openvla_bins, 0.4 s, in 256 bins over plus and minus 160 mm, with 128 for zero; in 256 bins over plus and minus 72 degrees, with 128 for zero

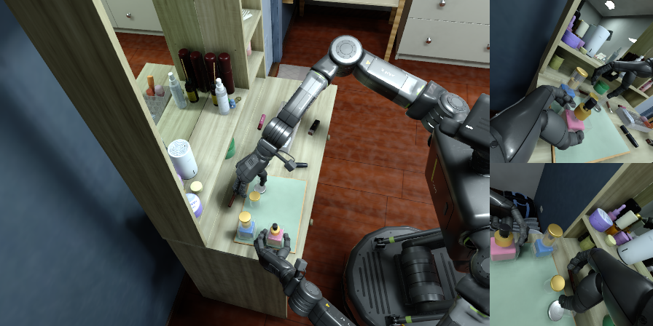R 25 80 1224, 8 56 82, -88 44 -21, 52, tips 15 13 125, 24 80 125, 6 81 125, -10 40 66, -21 39 60. L 92 223 1174, 19 -58 79, 98 9 -17, 47, tips 16 -15 124, 24 -77 125, 6 -78 126, -10 -43 56, -22 -41 51. Base. Camera 1154, -9 -56 -82

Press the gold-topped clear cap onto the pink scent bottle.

130 136 135 128 129 127 138 128 128 128 128 128 128 128 128 128 128 128 128 128 128 128 128 128 128 128 128 128 85 128 128 128 128 128 128 128 128 128 128 128 128 128 128 128 128 128 128
